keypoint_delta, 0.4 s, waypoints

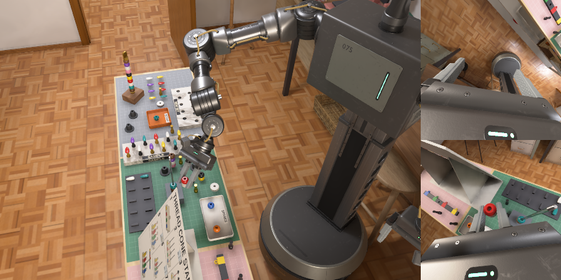R -85 975 700, -44 70 -56, -79 0 62, 24. L 424 758 346, 0 100 0, -63 0 78, 110. Camera 1160, 0 74 67, 100 0 0

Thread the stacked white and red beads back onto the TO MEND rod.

R455429556491501510527501478 L500500501
